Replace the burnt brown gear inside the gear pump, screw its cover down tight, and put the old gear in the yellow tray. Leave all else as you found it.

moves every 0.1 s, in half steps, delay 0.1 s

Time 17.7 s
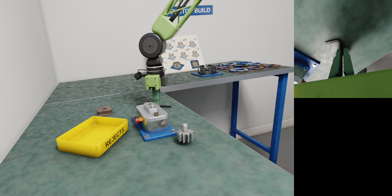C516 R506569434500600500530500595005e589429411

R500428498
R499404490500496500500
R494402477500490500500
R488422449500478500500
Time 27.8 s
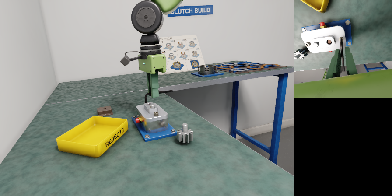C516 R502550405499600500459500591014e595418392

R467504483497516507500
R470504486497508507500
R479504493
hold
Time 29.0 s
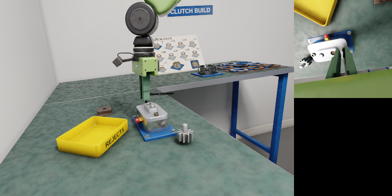C516 R495550402494600498466500594014e593420391

hold
hold
R524496509501510494500
R545494516504512487500
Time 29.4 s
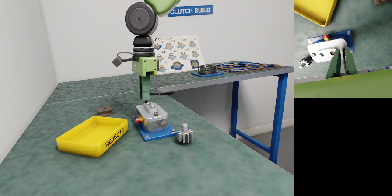C516 R497550402496600499469500595014e593420391

R541494520503486491500
R525498520501454496500
R509498521500438498500
R494500517500432500500
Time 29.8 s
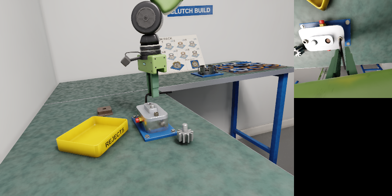C516 R503549406500600500451500587014e595418393

R483502511500432500500
R480500503500442500500
R482502487498476502500
R482504472495510505500
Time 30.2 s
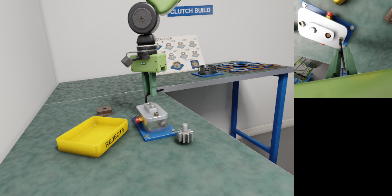C516 R500550407500600499418500558014e593420394

R479504469493516505500
R480504475495508505500
R487504484
hold
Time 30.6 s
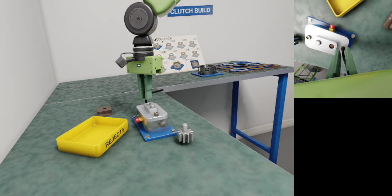C516 R496550402496600496423500564014e592421392

hold
hold
hold
R500500500498500500486
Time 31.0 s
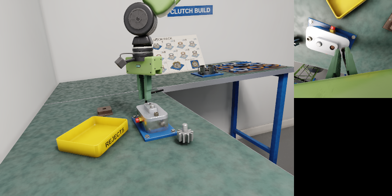C516 R496551401496600496423500564014e592421392

hold
R500500500500500500500
hold
hold
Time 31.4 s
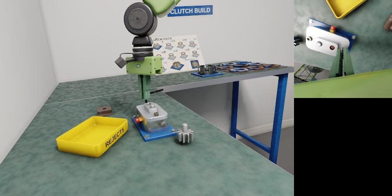C516 R496550401496600496423500564005e592421392

R500500500
R500490500
R502470498500502500500
R504462485502512498500
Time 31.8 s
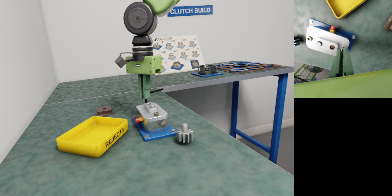C516 R496548401496600495423500564005e593420392

R507474465501526496500
R508488444503540493500
R514494429507552491500
R515500423506556489500
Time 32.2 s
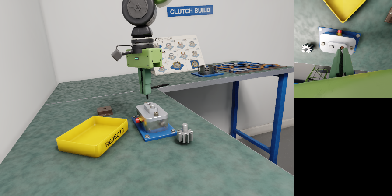C516 R498544390500600499444501583005e595418384

R512506429507552491500
R510510446505540493500
R505514469502522498500
R500514490500508498500
